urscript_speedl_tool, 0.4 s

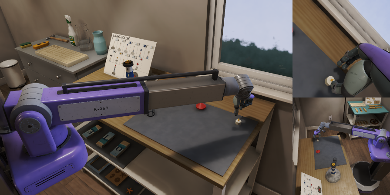R 379 679 887, -1 100 0, 51 0 86, 39, tips 15 20 122, 23 74 123, 6 75 123, -9 31 78, -18 32 71. Camera 1565, -5 54 84, 100 9 0

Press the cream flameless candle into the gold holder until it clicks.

speedl(in_tool([-0.074, 0.003, 0.045, 0.00, -0.01, 0.03]), a=5)
rq_move(147)
set_thumb([0.000, 0.000, 0.000])
set_index([0.000, 0.000, 0.000])
set_middle([0.000, 0.000, 0.000])
set_ring([0.000, 0.000, 0.000])
set_little([0.000, 0.000, 0.000])
